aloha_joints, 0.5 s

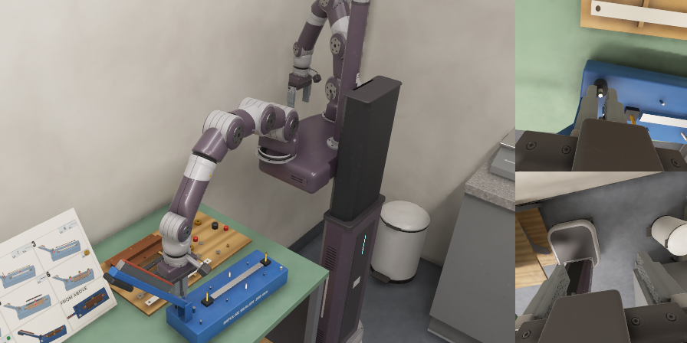R joints 21 5 18 130 0 27 -21, 303 -278 253, 0 0 -100, 0 -100 0, 94. L joints 99 63 6 69 0 42 -102, -16 692 102, 0 0 -100, -6 -100 0, 13. Torso joints 787. Base. Camera -810 1409 1127, 52 -68 -51, -77 -63 5
[1.722, 1.098, 0.112, 1.204, 0.004, 0.731, -1.788, 0.14, 0.358, 0.086, 0.310, 2.277, 0.001, 0.470, -0.360, 1.00, 0.787, 0.000, 0.000, 0.000]

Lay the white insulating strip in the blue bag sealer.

[1.696, 0.951, 0.165, 1.365, -0.008, 0.667, -1.517, 0.14, 0.357, 0.086, 0.310, 2.277, 0.001, 0.470, -0.358, 1.00, 0.787, 0.000, 0.000, 0.000]
